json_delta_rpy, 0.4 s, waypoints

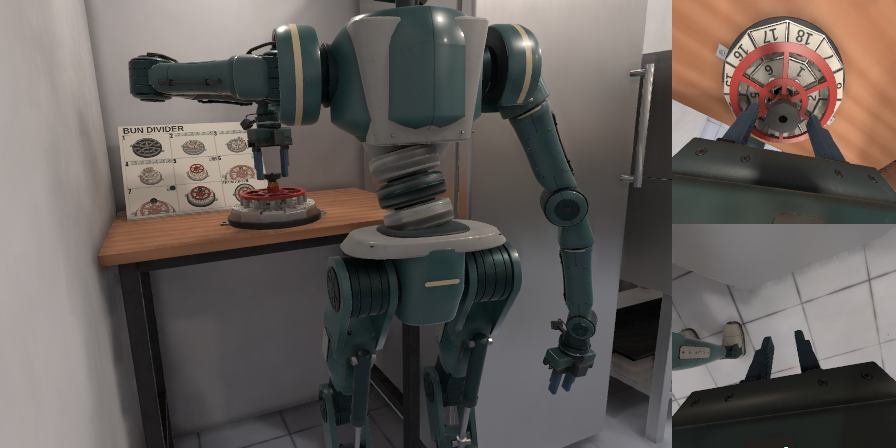R 77 -428 442, 24 2 -97, 7 -100 0, 30. L 382 248 1003, 0 0 -100, 50 -87 0, 67. Base. Camera -830 315 1131, 96 -18 -22, -20 -98 -4

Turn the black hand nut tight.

{"right": {"position": {"x": 0.0, "y": -0.1, "z": 0.1}}, "left": {"position": {"x": 1.2, "y": -0.3, "z": 0.0}, "rotation": {"roll": 0.0, "pitch": 0.0, "yaw": 52.3}, "grip": 0.54}, "base": {"forward": -0.1, "left": -0.1, "turn_left": 0.0}}
